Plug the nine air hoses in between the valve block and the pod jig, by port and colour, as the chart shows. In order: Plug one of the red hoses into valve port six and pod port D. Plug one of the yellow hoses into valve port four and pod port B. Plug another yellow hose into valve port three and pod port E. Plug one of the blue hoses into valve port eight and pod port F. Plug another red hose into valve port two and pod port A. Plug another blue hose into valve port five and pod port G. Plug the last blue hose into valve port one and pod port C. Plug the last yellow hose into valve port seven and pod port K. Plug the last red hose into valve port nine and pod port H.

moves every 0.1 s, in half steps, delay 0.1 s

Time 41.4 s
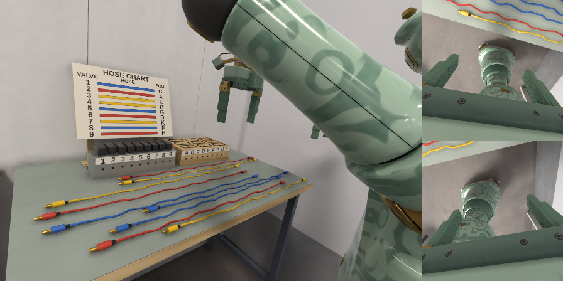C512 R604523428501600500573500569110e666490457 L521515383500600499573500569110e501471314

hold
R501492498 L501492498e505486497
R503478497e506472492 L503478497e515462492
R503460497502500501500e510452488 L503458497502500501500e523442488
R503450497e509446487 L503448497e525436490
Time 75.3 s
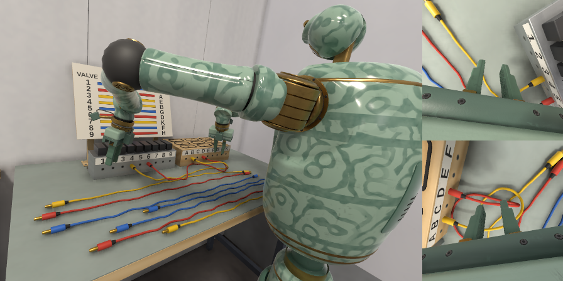C512 R524569495508597525594501467027e589504502 L424570413479598497499502600027e462491351

R547502504500538500500e529512515 L478502456500468503500
R547504504500538500500e528514514 L478504456500470503500
R548506506500538500500e531512514 L476504455500470503500
R551506506500538500500e533500517 L475504453500468503500
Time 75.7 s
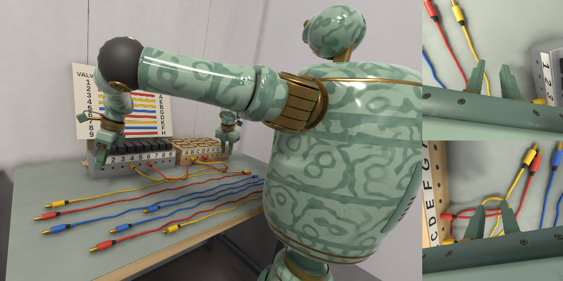C512 R534569496515597521581501441027e595507505 L419571404478597493476502597027e462491347

R551506506499536499500e532496515 L476506452499468501500
R551508506499538499500 L475508450499470501500
R553512507500538500500 L472510451500470503500
R556514507500538500500 L472514448500468503500e502518483
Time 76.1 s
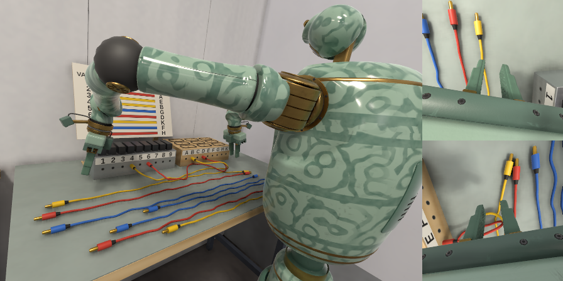C512 R545571497520597516562500421027e603508509 L414572394479597487454502589027e462492344

R557520508500538500500 L470520446500468503500
R559528509499538499500 L469530445500470503500
R550534507499530499500 L475534456500476503500
R531532504500518500500 L486530474501486501500
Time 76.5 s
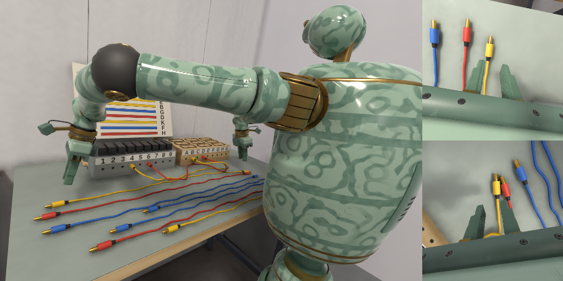C512 R557576499524597509538500407027e614512511 L407578382481597483435501576027e462497342

R513522501501508499500 L495518490
R506510500 L499508499
R501502499500500500500 L500502500499500501500
hold
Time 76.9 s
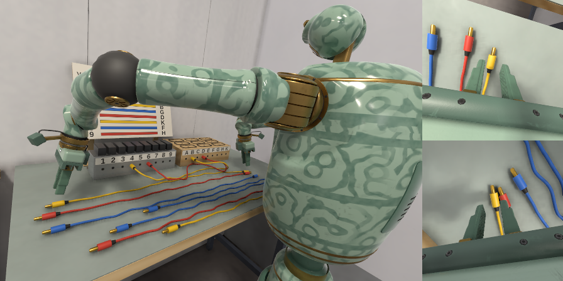C512 R560580499525596509532500405027e615514511 L406581380481597483432500573027e462498343

hold
R490504496 L503508500
R475510491500502500500 L503516500
R468520488 L501524501
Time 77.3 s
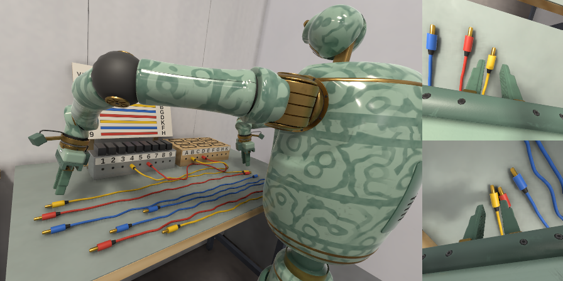C512 R558581499525597508532500405027e612515510 L406583380481597482432500573027e462499343

R468526488500502500500 L501526501500498500500
R475534491500502500500 L503528500
R486538495 L501526499
R494530497e494510495 L501520499
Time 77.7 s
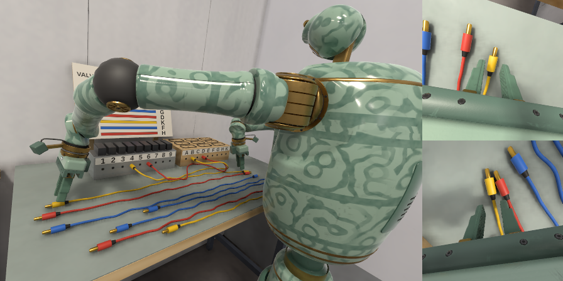C512 R552587497526596508530500405027e607519507 L406588381481597482431500573027e462502346

R500516497500500503508e497500500 L500510500
R503506497 L500504500
R505500494 L501502499
R513498498 L503504500
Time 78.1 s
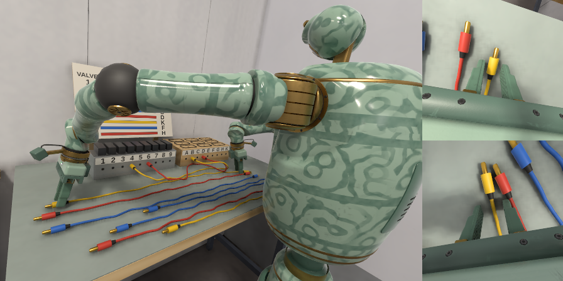C512 R552591496525597508530500405035e607520507 L406591380481597482431500573027e462503346

R523500504
R536502511 L500502500
R542502513 L500502500
R533502511 L501504501
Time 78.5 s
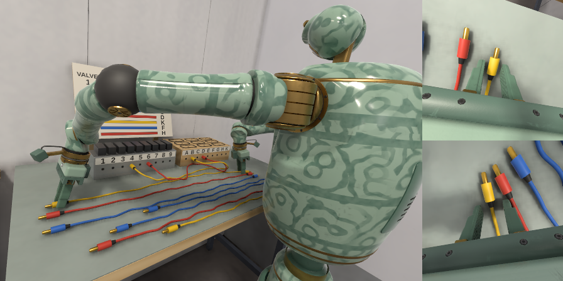C512 R557591497524597508530500405035e613519509 L406592380481597482431500573027e462503346

R519504506 L500504500
R509504502
hold
hold
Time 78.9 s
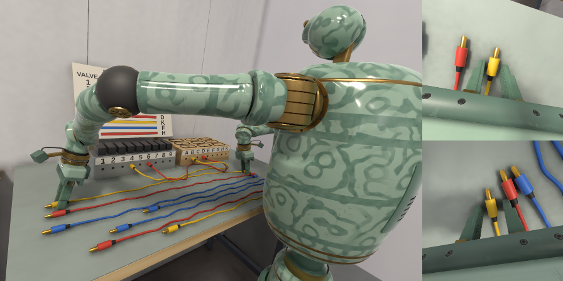C512 R561591499524597508530500405035e615519509 L406592381481597482431500573027e462503347

L501502499
R503500500501500499465 L501504499500500500473
hold
hold
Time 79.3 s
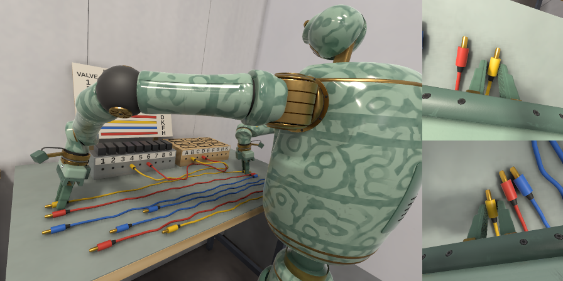C512 R562591498525597508530500405015e615519509 L407592380481597482431500573015e462503347

hold
R496496502 L497502503
R496480502500498500500 L499488501
R493460505500494500500 L497468503501504501500
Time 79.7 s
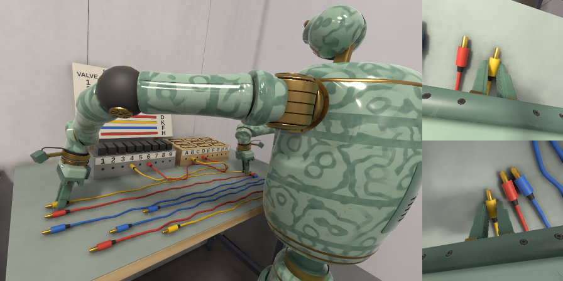C512 R561590499525597508531500405015e615518510 L406592381481597482432500573015e462503347

R485444511500482500500 L500446508500514500500
R478440515500470500500 L505436515500522500500
R474450517500464500500 L505444521500528500500
R473464516500462500500 L507460522500530500500
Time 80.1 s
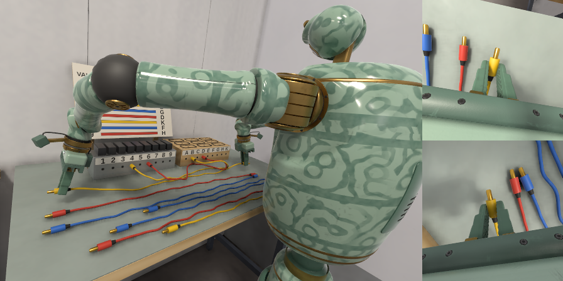C512 R557579502523597513548500412015e612510511 L407580384478597485443500582015e462498342

R474472511500462500500 L508470524499530499500e501484496
R475476510500464500500 L513474525499532499500e501484496
R474482509500464500500 L516478527500532500500
R475484507500462500500 L517484526500530500500
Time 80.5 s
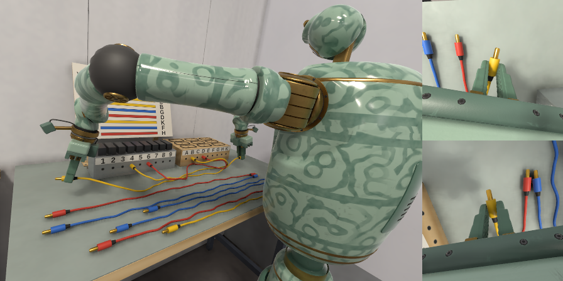C512 R551574504519597518570500429015e609505511 L409575389476597490464500593015e463495340

R476484506500462500500 L516486527501530499500
R475488504501462501500 L516488527500530500500
R475490504500464500500 L519488530500530500500
R475490504500464500500 L520490531500532500500
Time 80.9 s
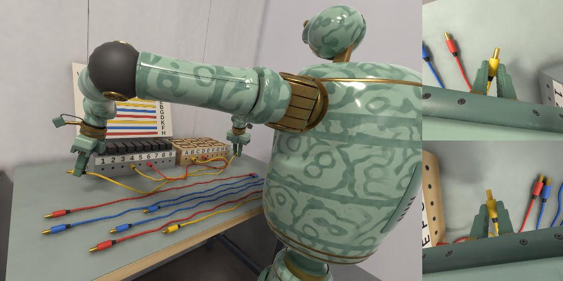C512 R546572505513597523587500451015e606501510 L412572395474597496485500599015e463495340

R476492503500462500500e494498497 L521492530501532499500
R476494500500462500500 L521494530501530499500
R476494500500464500500 L523494531500530500500
R475496501500464500500 L523496531500530500500
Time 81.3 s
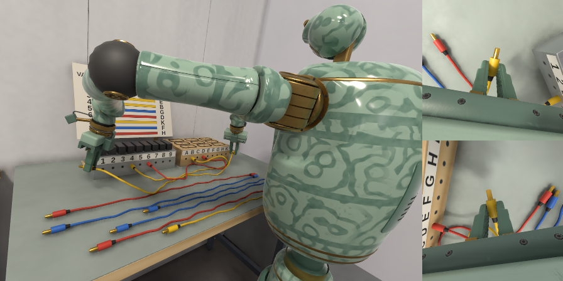C512 R540570506506597525597500477015e604500510 L417571402475597502509500600015e463495340

R476498500499462501500 L522498533500532500500
R476498500499462501500 L522498533500532500500
R476498500501462501500 L523498534501530501500
R476498500501464501500 L525500535501530501500
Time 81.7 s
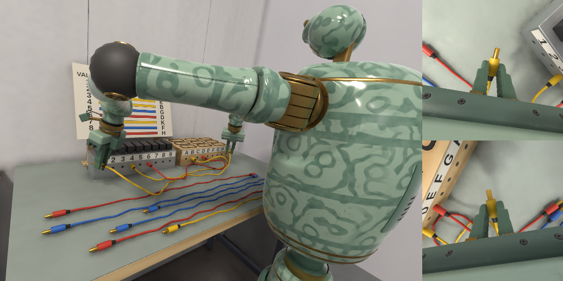C512 R535570506499597526600500505015e603500509 L422571409475597508531500595015e463495341

R477500498500464500500 L525502535500530500500
R474502499500462500500 L525504535500530500500
R474504499500462500500 L525504535500532500500
R474506499500462500500 L523506537500532500500
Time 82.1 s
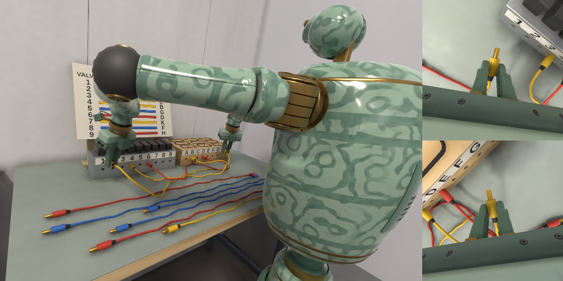C512 R529571506492597524595500533015e602499509 L427572417478597513552500585015e462496345

R474508499500464500500 L523510540500530500500e497500524
R473510500500464500500 L524514543501530499500e496504531
R469518502500462500500 L523522550500530500500e498510536
R466524505501464501500 L520530553500526500500e498516547
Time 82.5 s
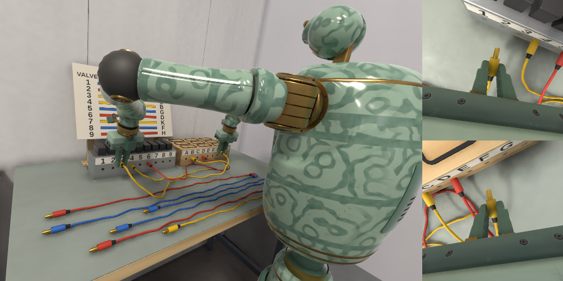C512 R523573506485597521582500557015e599501508 L431575426482597518570500571015e461497351

R468536509500476500500 L508538545501516501500
R470544513500490500500 L499538534
R478540513 L493532520
R488526511501500501500 L493522510
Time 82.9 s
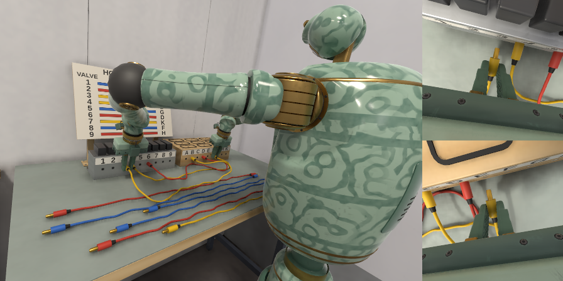C512 R517582509483597519575500566015e594507505 L432583434483597520575500566015e462502360

R496512504 L497510503
hold
hold
hold
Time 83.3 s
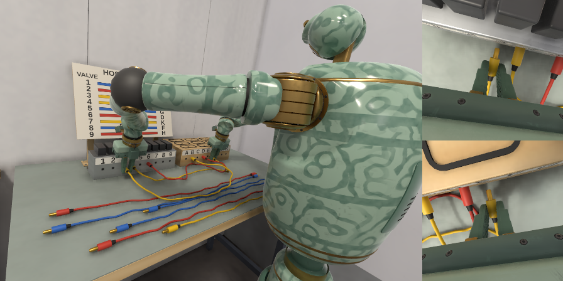C512 R516584509483597519575500566015e593508504 L431585435483596520575500566015e462503361

hold
R500500500
R497500503 L499500501
R495500506 L495500503
R493500507 L496500504
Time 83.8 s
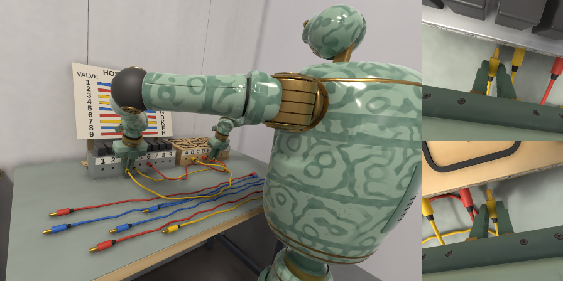C512 R515584510483597519575500566015e593508504 L431585435483597520575500566015e462503361

R493498507 L496500504
R493498507 L495498506
R493498507 L493498507
R493500507 L493498507
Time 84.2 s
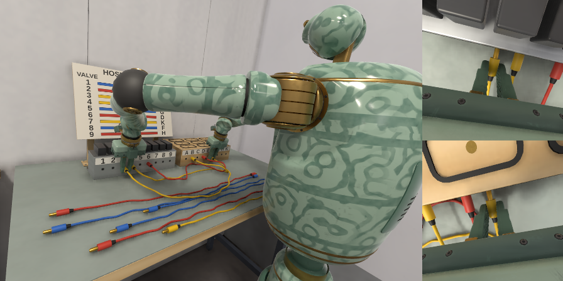C512 R514584512483597519575500566015e592508503 L430585436483597520575500566015e462503363

R493500507 L493500507
R493500510 L492498509
R492500512 L491498510
R491500513 L488498513
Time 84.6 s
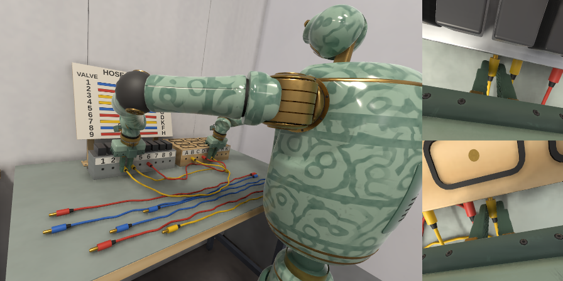C512 R512584513483597519575500566015e590509502 L428585438483597520575500566015e462504365

R491500513 L489498512
R489500515 L488498513
R487500518 L485498516
R487500518 L485498516
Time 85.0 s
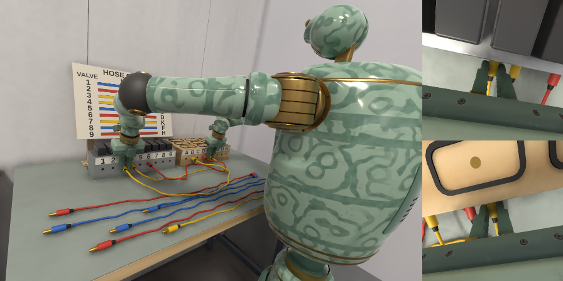C512 R511584514484597518575500566015e589509501 L427585439484597519575500566015e463505368

hold
hold
R496500504 L496498504
R500498500 L501498499
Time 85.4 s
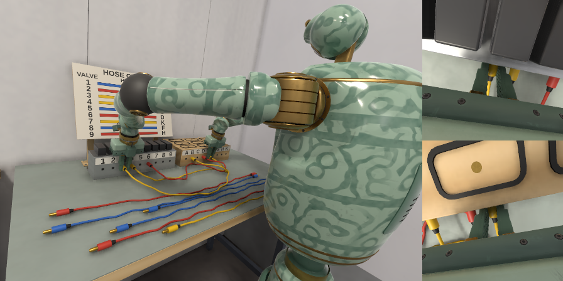C512 R511584514483597519575500566015e589509501 L427585439484597519575500566015e463505367

R501498499 L503498497
hold
hold
hold
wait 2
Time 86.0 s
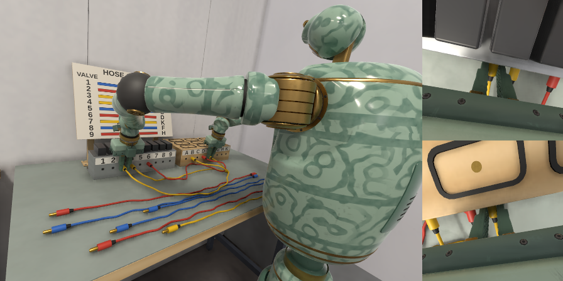C512 R511584514483597519575500566015e589509502 L427585439483597520575500566015e462504366

R501496499
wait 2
R501496499500500500515 L504498498500500500514
R501496499500500500512 L504498498500500500512
hold
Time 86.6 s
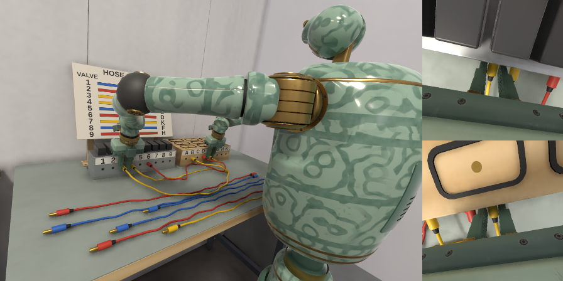C512 R511583514483597519575500566027e589509502 L428585439483597520575500566027e462504366

hold
R503490497 L500490497
R505470494 L501474496
R521452492501506501500 L511456488500496500500
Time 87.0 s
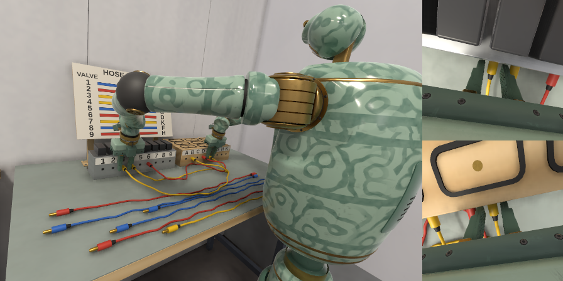C512 R512581514483597519575500566027e590507503 L428583439483597520575500566027e462503365

R542440489500514500500e541466526 L521442476500490500500
R559448491497524500500 L528444469500484497500e496460459
R563464492497532500500 L531460466500476497500
R566480495497536500500 L531478466498472496500
